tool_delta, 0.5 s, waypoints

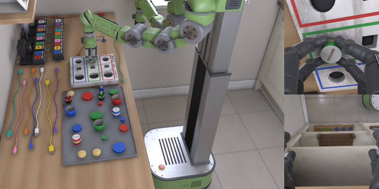R 17 1161 1960, 0 100 0, 17 0 -98, 126, tips 18 -74 147, 18 74 147, -18 74 147, -18 -74 147. L -260 1111 1570, 0 100 0, 0 0 -100, 10, tips 19 11 146, 18 -14 146, -18 -16 146, -18 14 146. Base. Camera 1157, 2 66 75, 100 -3 0

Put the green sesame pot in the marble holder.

R500500500500500500500 L500500501500500500518t499514500i500488500m500488501r500512500 B500500500
